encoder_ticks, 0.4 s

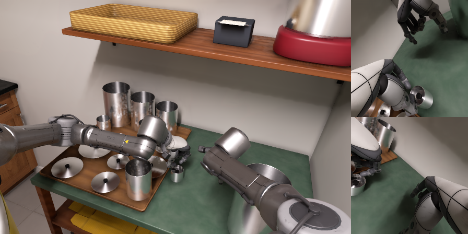R joints 84 34 -90 89 58 -44 54, 738 31 104, 1 0 -100, 82 57 1, 57, tips 10 1 134, 16 101 135, 7 47 80, -11 43 71. L joints 45 45 -52 115 28 -84 57, 658 175 75, 3 10 -99, -99 14 -2, 5, tips 17 -36 122, 19 -66 124, 7 -47 80, -11 -44 71. Torso joints 750. Base. Camera 153 -344 733, 58 62 -52, 75 -66 5
3003,2438,1022,3063,2711,1544,2658,57,10,1,134,16,101,135,7,47,80,-11,43,71,2559,2556,1454,3355,2367,1094,2698,5,17,-36,122,19,-66,124,7,-47,80,-11,-44,71,750,0,0,2048

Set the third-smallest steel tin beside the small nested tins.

3004,2438,1022,3064,2711,1543,2659,58,10,0,134,16,102,135,7,47,80,-11,43,72,2543,2649,1488,3397,2439,1152,2625,23,15,-22,122,16,-79,124,7,-47,80,-11,-44,71,749,0,0,2048
